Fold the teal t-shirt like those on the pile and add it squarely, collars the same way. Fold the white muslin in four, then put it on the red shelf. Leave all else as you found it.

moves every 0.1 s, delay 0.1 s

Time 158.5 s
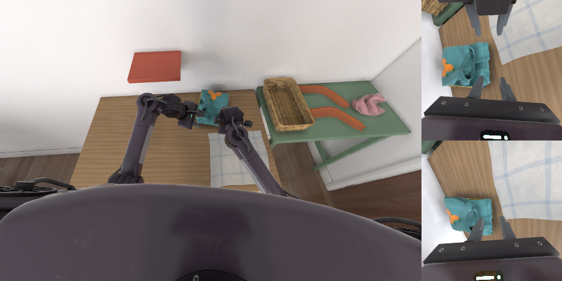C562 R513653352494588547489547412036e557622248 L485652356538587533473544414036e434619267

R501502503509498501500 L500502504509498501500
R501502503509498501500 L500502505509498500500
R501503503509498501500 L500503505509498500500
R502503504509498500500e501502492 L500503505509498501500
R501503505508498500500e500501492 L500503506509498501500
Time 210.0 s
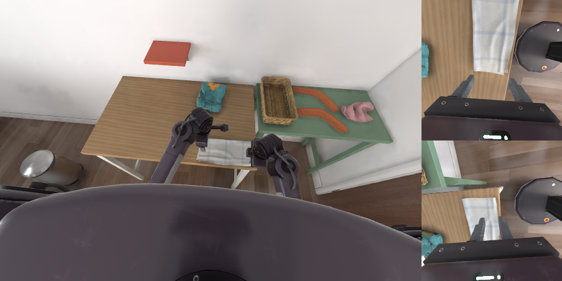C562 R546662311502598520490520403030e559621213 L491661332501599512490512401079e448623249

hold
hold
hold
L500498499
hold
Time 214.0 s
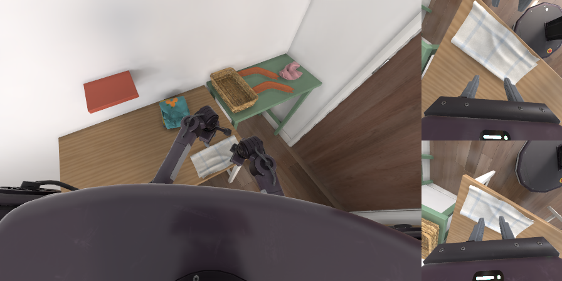C562 R527672319489596525449516416033e557622218 L499672339505600504450506414055e455621260

R484512505501514508500 L505513505497515499494
R486512504502514508500 L505512505498515500500
R488512503502513508500 L504513504498515500494
R490513502502513508500 L504514503498514500500
R491513503502513508500 L503513503498514500496
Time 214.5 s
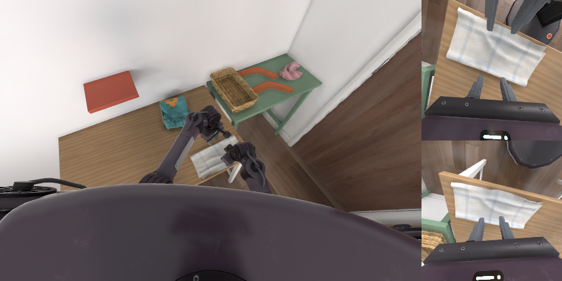C562 R519679322481593531427508432033e552622216 L502680342505600497427502431037e457618268

R494514502501513507500 L501513503498513499500
R496514501501511506500 L501514502498511499500
R496514500501507503500 L500515501499508500500
R497515500501504501500 L500515501500504500500
R498516500500502500500 L501516501500503500500
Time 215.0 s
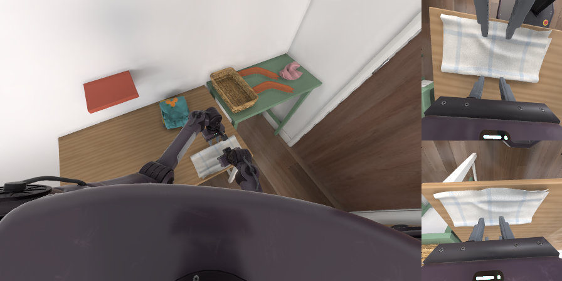C562 R516687323478590538414500450033e546621215 L504688344504600492414500449033e457615276

R498516500500502500500 L501516501e498493514
R499516500500502500500 L500515501501502500500e498493513
R499515500500502500500 L499514501501502500500e500494509
R499511499500502500500 L499512500
R500508499 L500508499500501499500
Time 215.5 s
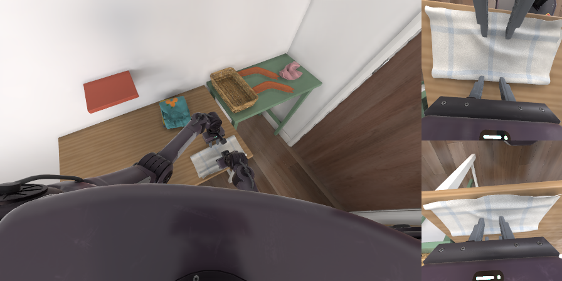C562 R515697323479590538412500453033e545622217 L504698345504600492412500453033e456612281

R500504499 L500503499
hold
L500499499
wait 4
L501499498
hold
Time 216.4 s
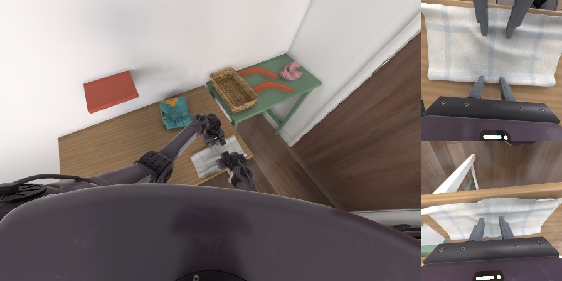C562 R515699323480590539411500454033e545622218 L504700345504600492411500454033e456611282

hold
hold
R500503499 L499502499
R499509499 L499508499
R499510499 L499510499
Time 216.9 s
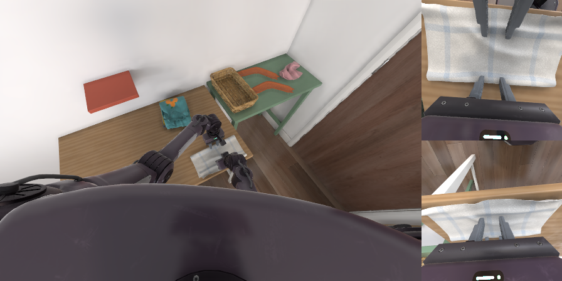C562 R515701323480590539411500454033e545622218 L504701345504600492411500454033e456611282

R500507499
R500504499
R500504498500501500500
hold
L500501499
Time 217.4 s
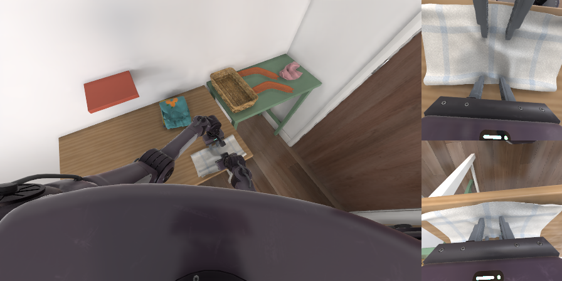C562 R515702324480590540411500455033e544622219 L504703346504600492411500454033e457610284

R500503498499500500494 L500502499500500500494
hold
L499503499
hold
L499502499
hold
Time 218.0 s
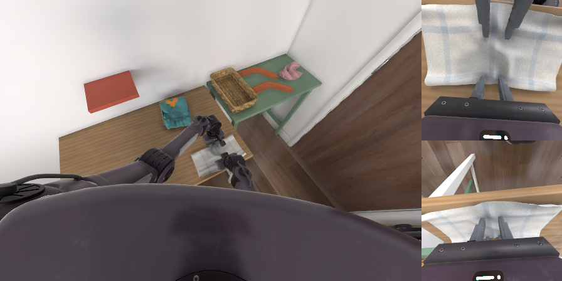C562 R515702324480590540411500455027e544622220 L504703346504600492411500454028e457610285

R500503498500500500497 L500502498500500500496
hold
L500503498
hold
R501503498499500500494 L499503498500500500495
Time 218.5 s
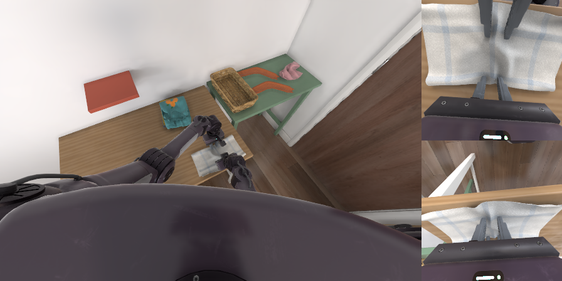C562 R515702324480589540411500455025e545622219 L504703346504600492411500454024e458610285

hold
hold
hold
R500504498499500499497 L499502498500500500495
hold
R500503498 L500503498
